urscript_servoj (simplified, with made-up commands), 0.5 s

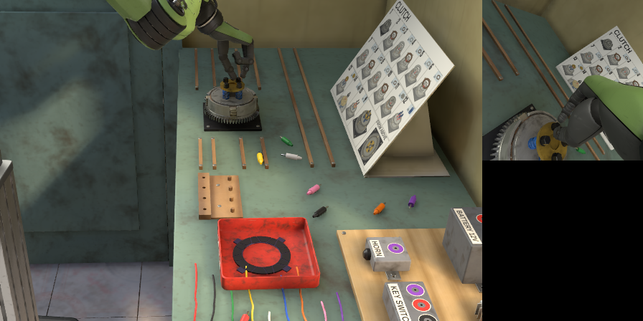R joints -4 41 87 -78 65, 383 -534 112, -19 -14 -97, 44 -90 4, 1, tips 15 35 124, 16 60 125, 7 43 71, -10 40 64. Torso joints 918. Base. Camera -1148 -604 814, 85 3 -53, 5 -100 3
servoj([-0.0733, 0.7177, 1.5252, -1.3535, 1.1340])
rq_move(252)
set_thumb([0.015, 0.035, 0.124])
set_index([0.016, 0.060, 0.125])
set_middle([0.007, 0.043, 0.071])
set_ring([-0.010, 0.040, 0.064])
set_torso([0.918])
set_base([0.000, 0.000, 0.0000])

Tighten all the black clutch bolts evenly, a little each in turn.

servoj([-0.1609, 0.7376, 1.6492, -1.2964, 1.0232])
rq_move(237)
set_thumb([0.015, 0.031, 0.125])
set_index([0.015, 0.063, 0.125])
set_middle([0.006, 0.044, 0.074])
set_ring([-0.010, 0.041, 0.065])
set_base([0.000, 0.000, 0.0002])
